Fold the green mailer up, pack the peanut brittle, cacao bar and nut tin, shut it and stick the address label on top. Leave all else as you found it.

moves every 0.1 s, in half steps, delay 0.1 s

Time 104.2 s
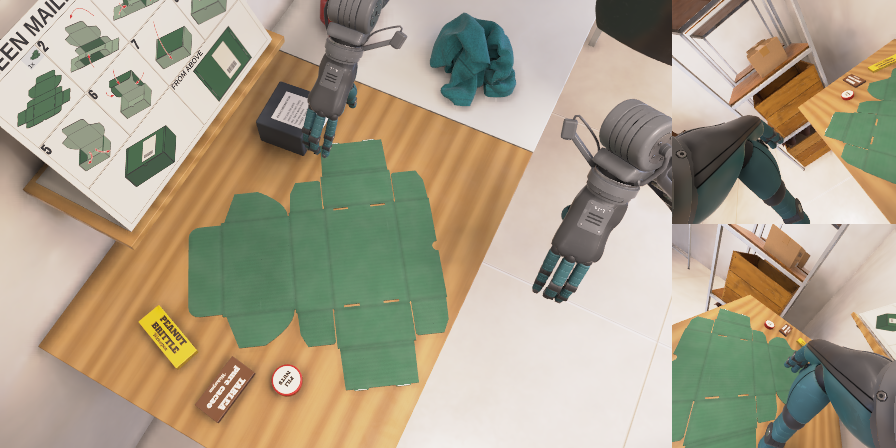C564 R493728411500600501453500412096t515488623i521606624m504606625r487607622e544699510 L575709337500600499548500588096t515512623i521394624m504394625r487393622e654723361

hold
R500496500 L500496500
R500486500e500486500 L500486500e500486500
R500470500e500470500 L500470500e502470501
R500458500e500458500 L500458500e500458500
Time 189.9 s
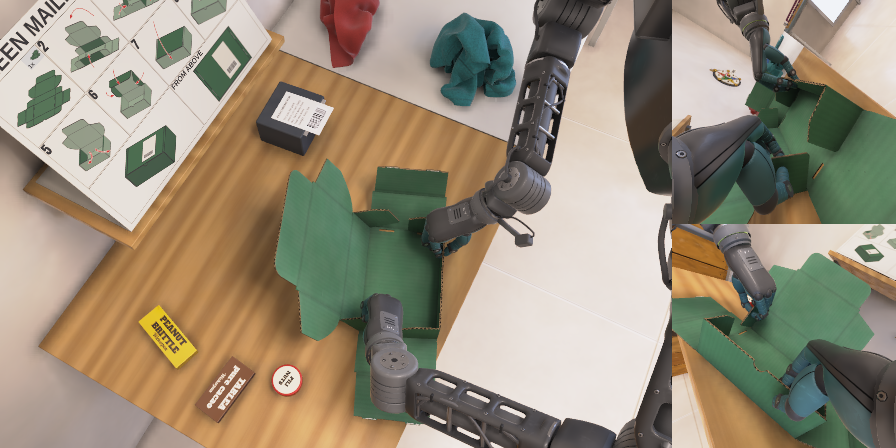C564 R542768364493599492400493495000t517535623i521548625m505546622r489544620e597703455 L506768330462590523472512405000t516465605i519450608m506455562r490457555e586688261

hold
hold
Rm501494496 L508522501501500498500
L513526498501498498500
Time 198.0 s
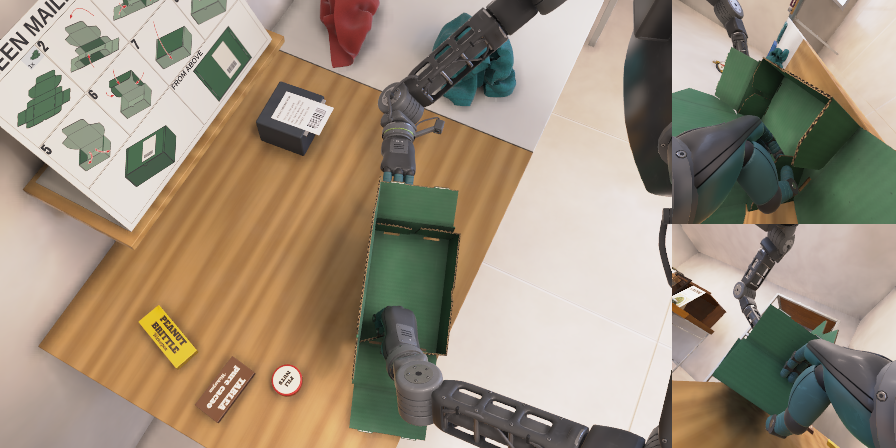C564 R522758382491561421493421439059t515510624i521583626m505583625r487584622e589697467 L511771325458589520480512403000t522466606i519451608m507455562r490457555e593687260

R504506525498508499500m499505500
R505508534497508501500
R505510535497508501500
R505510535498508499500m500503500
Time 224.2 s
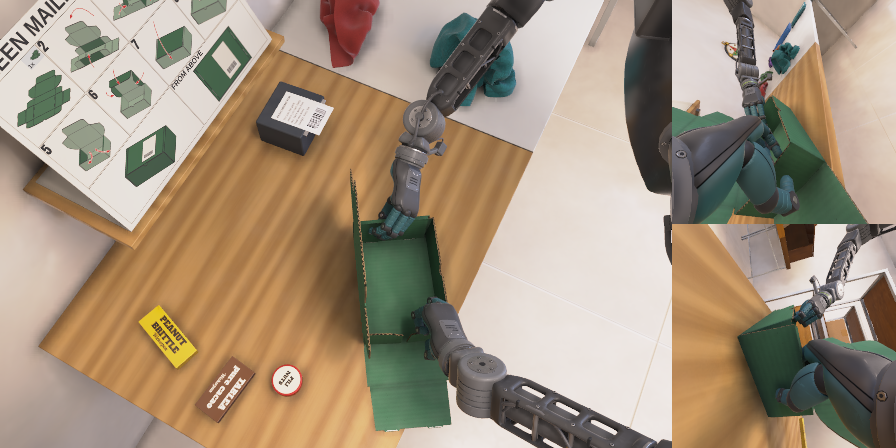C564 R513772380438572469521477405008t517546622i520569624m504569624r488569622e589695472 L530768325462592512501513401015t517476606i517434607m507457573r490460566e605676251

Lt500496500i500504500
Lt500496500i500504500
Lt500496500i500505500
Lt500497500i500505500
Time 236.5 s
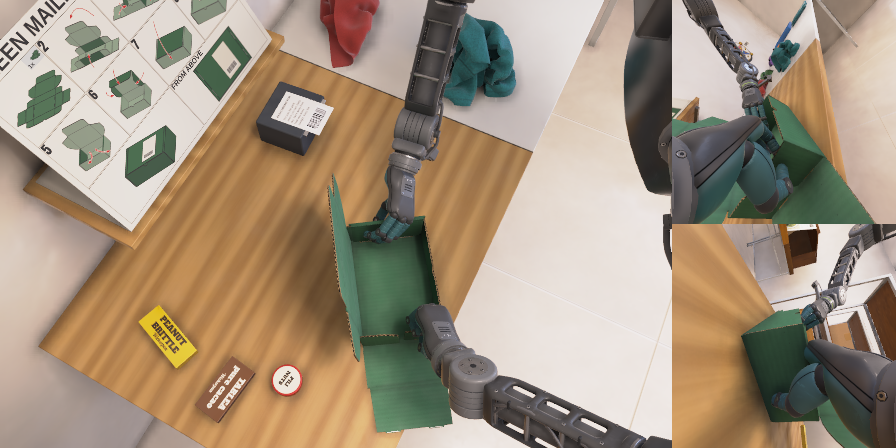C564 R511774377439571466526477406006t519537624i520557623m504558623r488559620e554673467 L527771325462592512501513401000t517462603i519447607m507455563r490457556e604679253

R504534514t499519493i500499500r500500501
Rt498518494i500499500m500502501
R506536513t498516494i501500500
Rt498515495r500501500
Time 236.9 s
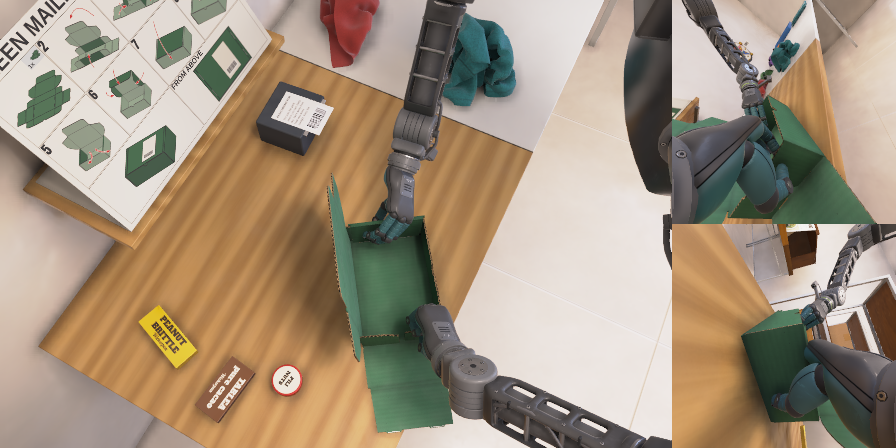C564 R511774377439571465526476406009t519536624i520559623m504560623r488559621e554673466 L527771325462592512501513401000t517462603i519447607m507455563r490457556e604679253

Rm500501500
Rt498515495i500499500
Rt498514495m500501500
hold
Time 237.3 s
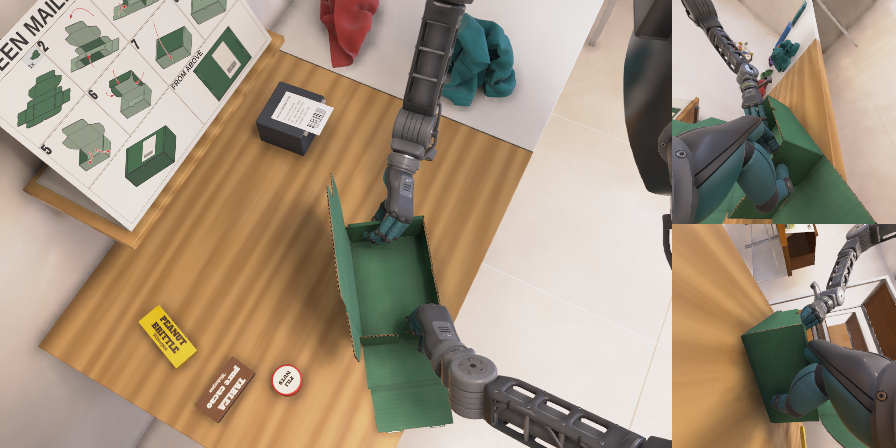C564 R511774376439571464527476407011t518535624i521561624m504562624r488560621e553673466 L527771325462592512501513401000t517462603i519447607m507455563r490457556e604679253

Rt498514496i500499500
Lt502489495i503513492
L501508496t501496499i501505498
L501506496t500501500i500499500
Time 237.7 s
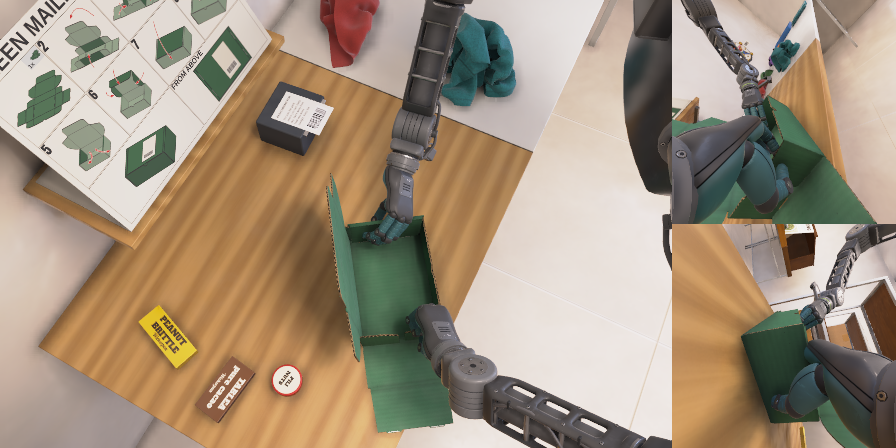C564 R511774376439571464527475407012t518535625i521562624m504562624r488560621e553673466 L527771325462592512501513401000t517462603i519447607m507455563r490457556e604679253

L501504498t500504502i500497500
L500500500t499506502i499495500
Lt498518502i497481500m500501506r500502504
Lt499514501r500501505
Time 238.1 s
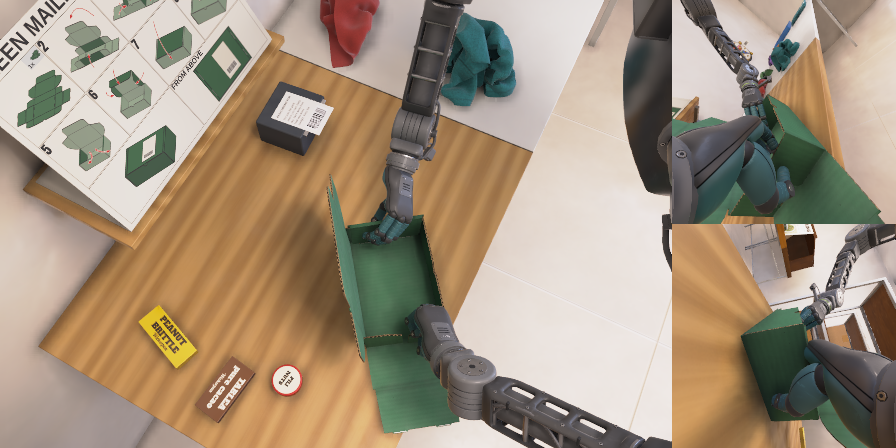C564 R511774376439570463527475407011t518536624i521562624m504562624r488561621e553672465 L527771324462592512501513401000t517465604i519444607m507455562r490457556e604679253

R510536514 Lt500510502m499501511r500501505
L506500500t500503501r500501506
L510482501m499500507
L513462498501498498500m500499508r500501504
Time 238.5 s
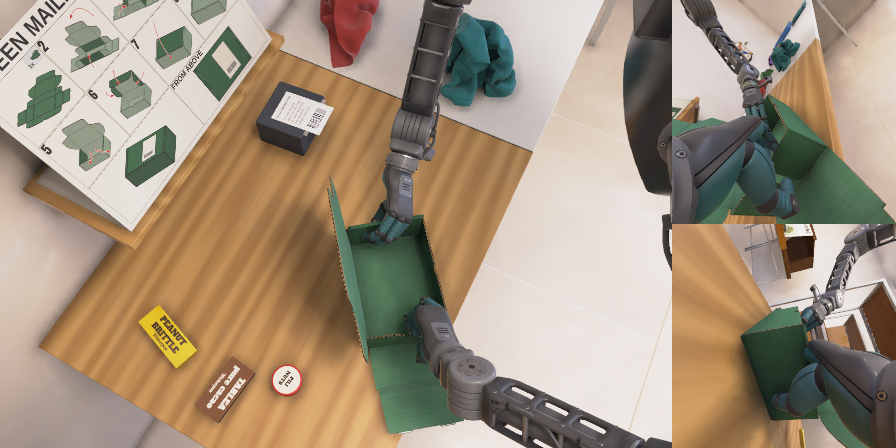C564 R511774376440570462528474408010t518537624i521562624m504562624r487561622e553672465 L526770324462592512501513401022t516479607i517427607m506457572r490459563e604679253

Rt498511496r500498499 L512452489505494498500m500499507
L509452480510490495500m500500501
L504462470515484493500m500500497
L497474459518480489500m500500495
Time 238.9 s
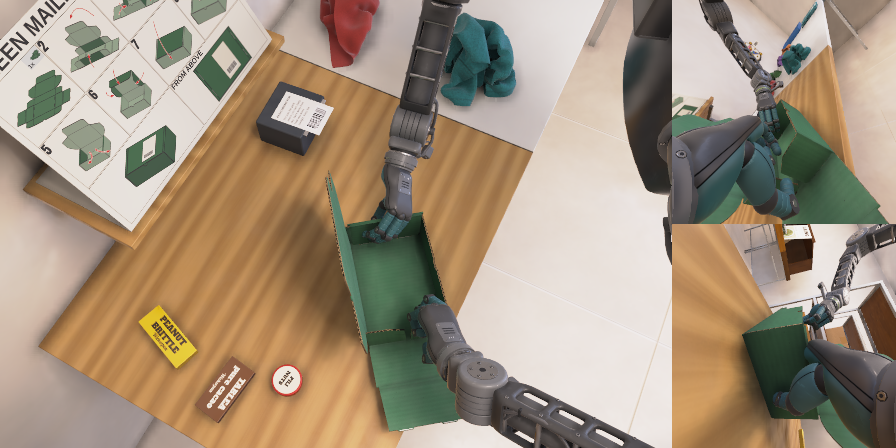C564 R510774377440570461529473408008t518539624i521562624m504562624r487561621e552672465 L528760321464592514506518402023t516479606i517427607m506456578r490460566e606672248

L497482454523476489500m500500497
L495484454523476489500
L495486454523476489500
L493484453523476489500
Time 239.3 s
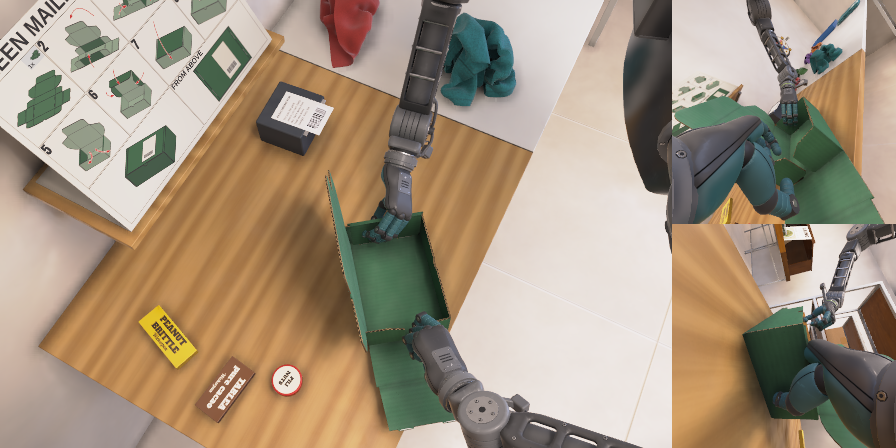C564 R510774377440570460530473408008t518539624i521562624m504562624r487561621e552672465 L526755312468592523525532408023t516479606i517427607m506456574r490460566e614670249

L495484452523476489500
L495484454523476489500
L495486454521476488500
L496488456521478488500e511500506
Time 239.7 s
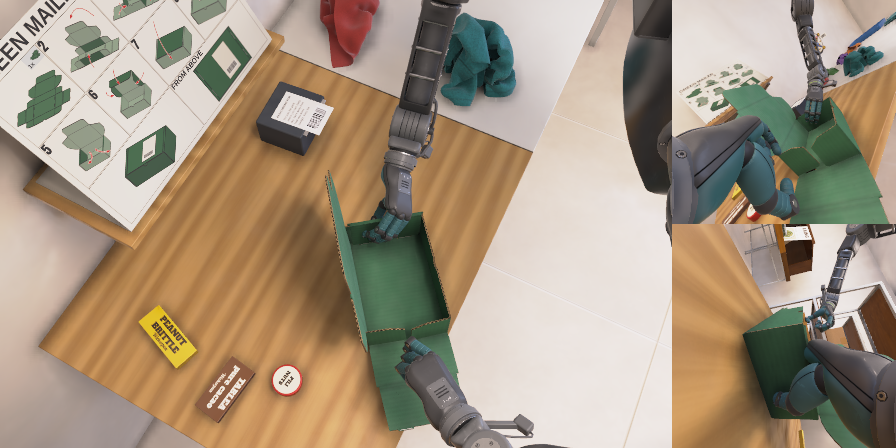C564 R510774377440570460530473408008t518539624i521562624m504562624r487561621e552672464 L523752304471590532541542419023t516479606i517427607m506456574r490460566e620672253

L501492473513486492500
L503498491
hold
hold
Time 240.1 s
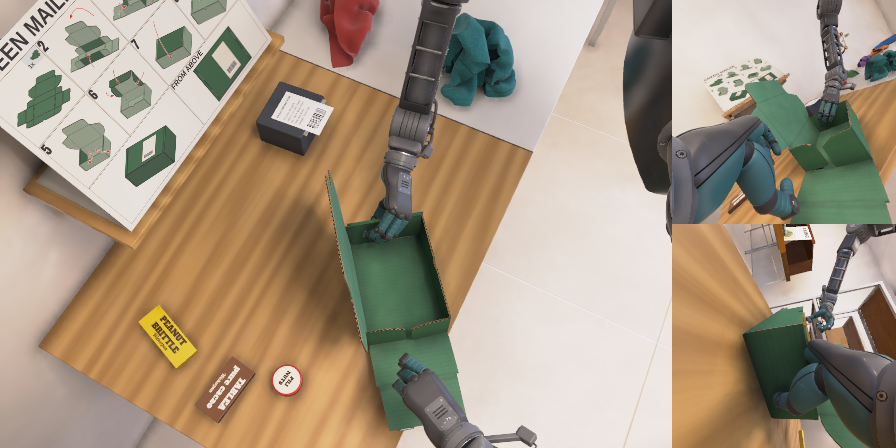C564 R510774377440570460530473408008t518539624i521562624m504562624r487561621e552672464 L522750298472588538552547429023t516479606i517427607m506456574r490460566e621672254

hold
hold
L506502500
L511504499
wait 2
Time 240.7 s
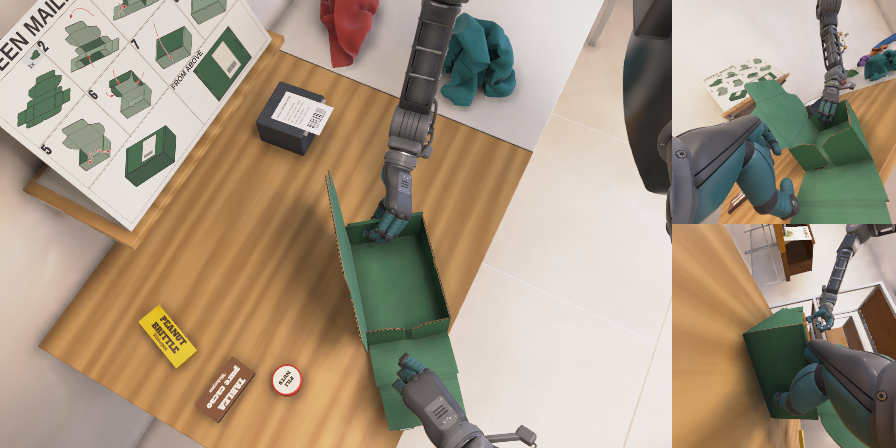C564 R510774377440570460530473408008t518539624i521562624m504562624r487561621e552672464 L522750298472588538552547428023t516479606i517427607m506456574r490460566e621672254

hold
Li500500501
Lt501503505i500496507m500500505r500500501
Lt502511514i500485516m499495524r500501516
Lt503523517i501474516m498471545r499486542
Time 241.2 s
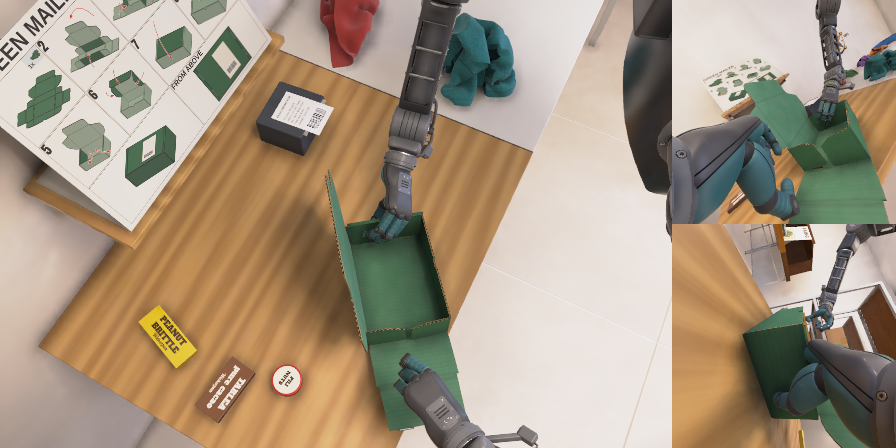C564 R510774377440570460530473408008t518539624i521562624m504562624r487561621e552672464 L523750298472588538552547428024t516480607i516426609m506456575r490460566e622672254

Lt497529511i503476509m498447544r498456554
Lt499521504i504485502m500449527r498441540
Lt498510499m499467507r499446515
Lt499504499i502497499m500482500
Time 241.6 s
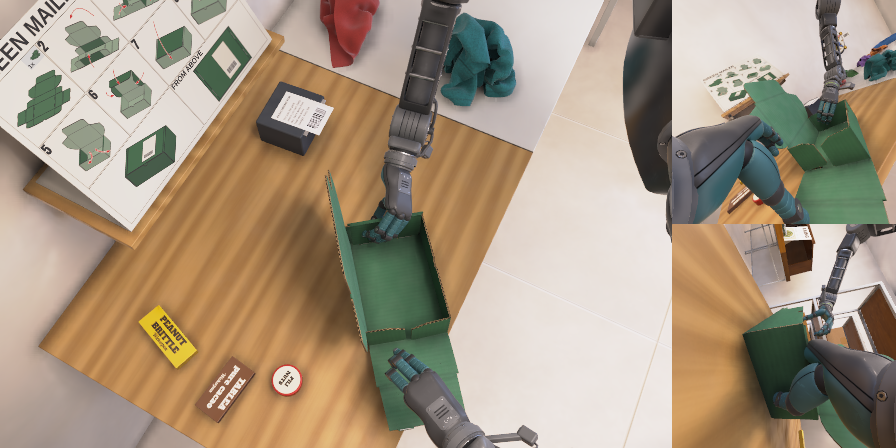C564 R510774377440570460530473408008t518539624i521562624m504562624r487561621e552672464 L523750298472588538552547428089t516508624i519398625m504412625r488424622e621672254

Lr500487498
Lr500495499
hold
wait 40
L509520467504494501500t500496501i500503501m500503500r500502500
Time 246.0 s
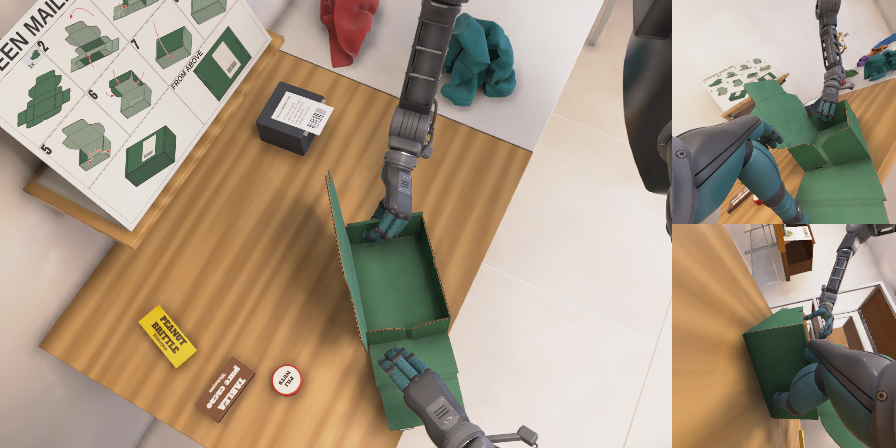C564 R510774377440570460530473408008t518539624i521562624m504562624r487561621e552672464 L523750298472588538552547428096t515512623i521395624m504394625r488393622e621672254

L512538434505490504500t500484501i500517501m500512500r500512500
L513552431506490506500t500484501m500512500
L509556444508490507500t500487500i500514500m500512500r500511500e486540529
L506560464510494508500t500490500i500506500m500512500r500511500
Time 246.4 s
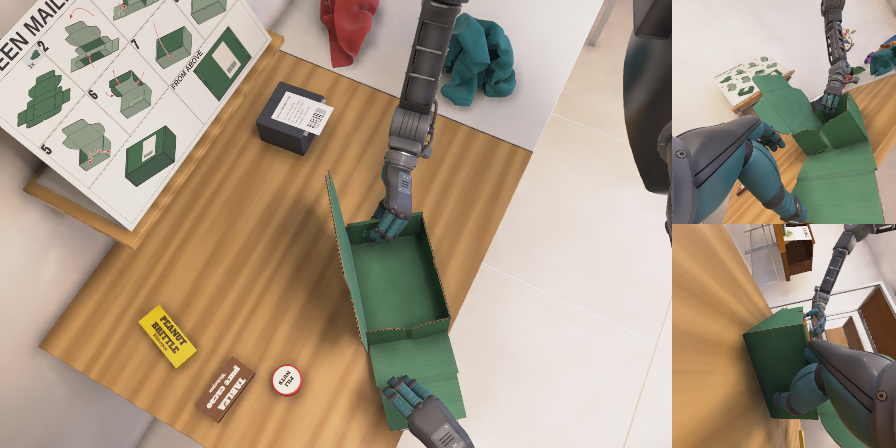C564 R510774377440570460530473408008t518539624i521562624m504562624r487561621e552672464 L523756288468586539554551433078t515499625i521408625m504403625r488403622e622677259

L502560482508498507500t500494500i500505500m500511500r500511500
L497554501508500507500t500490500i500507500m500501500
L497544516508500507500t500498500i500502500m500503500r500503500
L496526524t500491500i500505501m500503500r500501500
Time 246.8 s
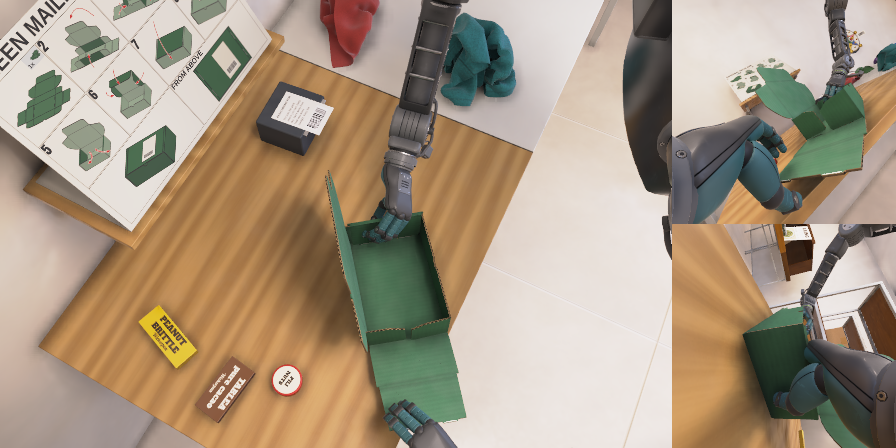C564 R510774377440570460530473408008t518539624i521562624m504562624r487561621e552672465 L522768284462581545552559438059t515490624i521416625m504415625r488415622e615687266

L496512530502500501500t500503500i500499500m500503500
L495502532502500501500m500501500
L495502532t500505500
L500500519502500501500
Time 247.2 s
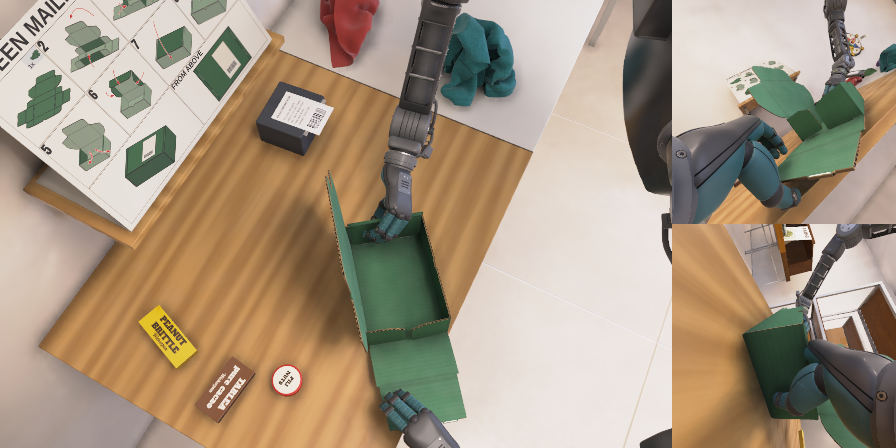C564 R510774377440570460530473408008t518539624i521562624m504562624r487561621e552672465 L520772290460578547551562440055t515488624i521418625m504417625r488416622e613691270

hold
hold
hold
R511534504508500520500t499512496i500496499m500499500 L506494508501504503500e496498492
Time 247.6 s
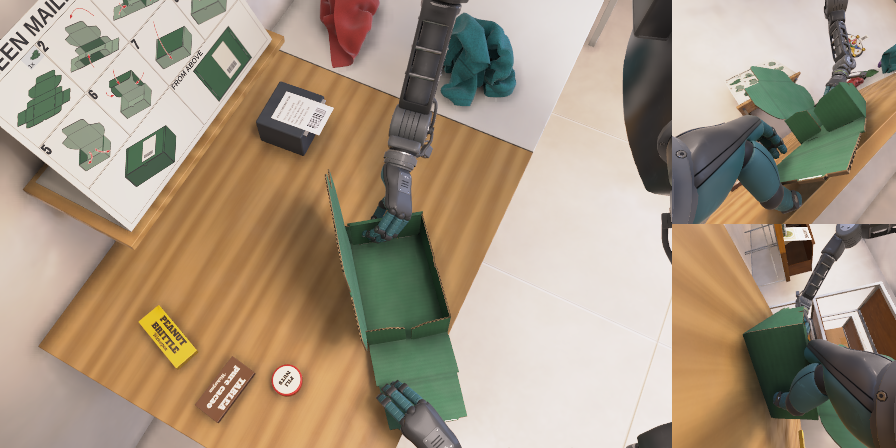C564 R510774377440570460530473408008t517540624i521562624m504562624r487561621e552672465 L519771293459578548550563441058t515490624i521417625m504417625r488416622e613692271

R511530504516500520500t501522490i499491497m500496499r501497499 L505482516505512504500
R511528504520500522500t502529485i499486495m500494498r501496499 L505464523508518507500
R511526504520498522500 L504448527510522508500
R512524502521498520500t502528485i500486495m500494497 L504442531511524506500
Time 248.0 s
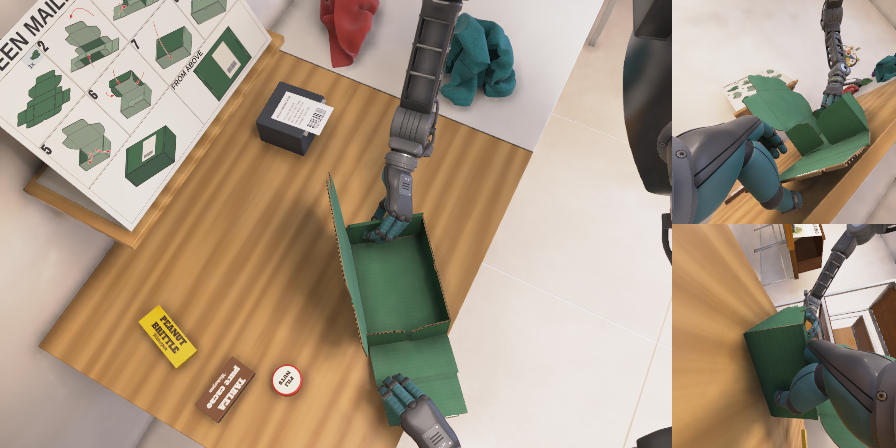C564 R510774377439572467530482406005t518542623i521562624m504562624r488561621e552671467 L519767296461575554544566439058t515490624i521417625m504417625r488416622e612691269

R515524501519498519500 L502442537511524506500
R515522493519500519500r500496498 L502448543511524506500e486490480
R515522499519500517500m501494498 L500454549509526503500t501498500
R514524503514498515500 L498462550504526501500
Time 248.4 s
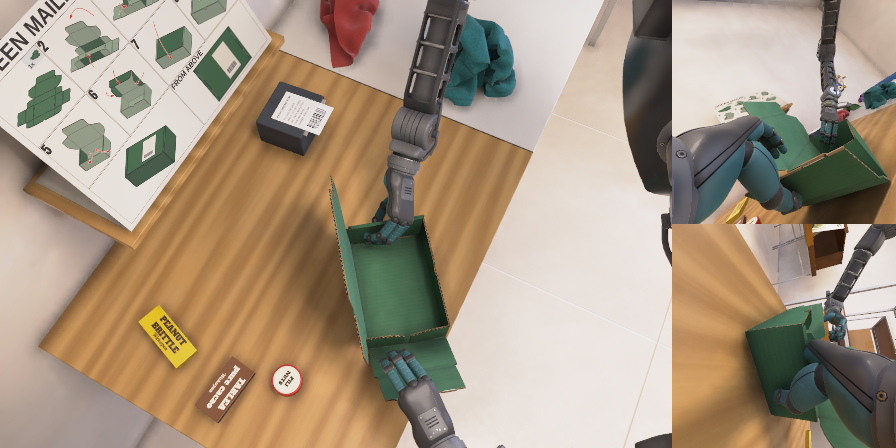C564 R510773377437574476532496405004t518543623i521562624m504561624r488560621e558675470 L519755305468568565530573438060t515492624i521417625m504417625r488416622e611688266

L495468558502524501500t501497500
R505522510505500510500 L491476564502518501500
L493484563501512498500t501497500
L493494563501506498500t501497500
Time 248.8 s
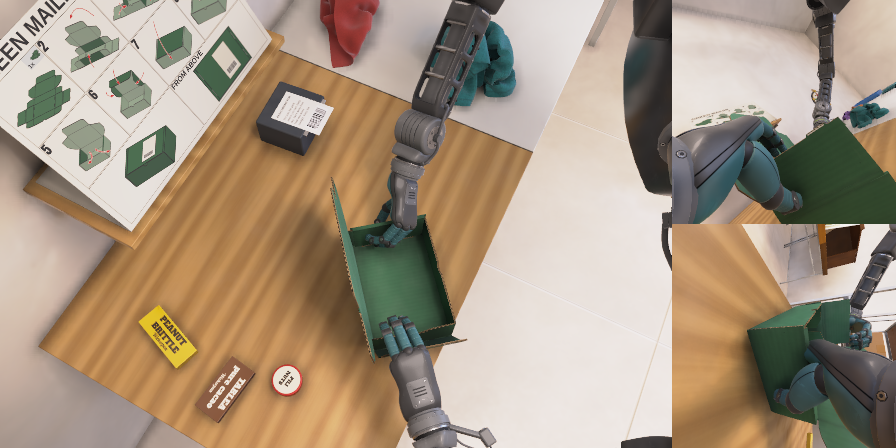C564 R511773377435573480533503406003t519544623i521563624m505561624r488559620e570685472 L519747317479567571518574435059t515491624i521417625m504417625r488416622e606688264

L491500563t501497500e489512513
L493508559t501497500e490514516
L495516551e489518520
L496524547t503492500
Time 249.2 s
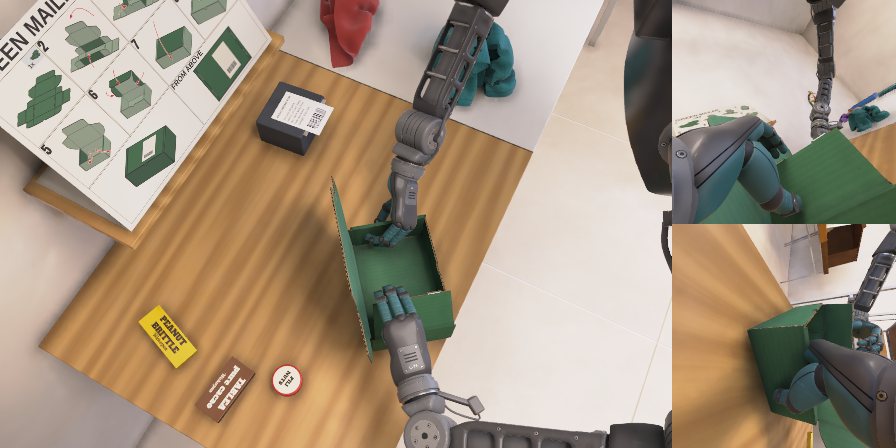C564 R511773377435573480532503405003t519544623i521562624m505561624r488559620e571685472 L517746329481568571517574434063t513495624i521417625m504417625r488416622e604690266

L498528535t502494500
L499530521
R507522511 L500528513
L502520507t501502501
